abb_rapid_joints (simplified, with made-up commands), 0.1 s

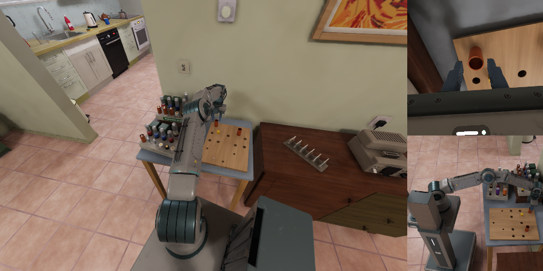R joints 69 73 -30 42 31 71 -3, 191 -697 88, 0 0 -100, -100 -5 0, 40. Torso joints 541. Base. Head -67 47. Camera -45 77 772, 27 -63 -73, -92 -40 0
MoveAbsJ [69.4,72.5,-30.3,41.8,30.6,71.0,-3.2], v10, fine, tool0;
g_MoveTo 39.7;
Set_torso [541.0];
Set_base [0.0,0.0,0.0];
Set_head [-66.5,47.0];

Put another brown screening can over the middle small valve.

MoveAbsJ [69.6,73.7,-30.0,41.8,30.8,69.8,-3.3], v80, fine, tool0;
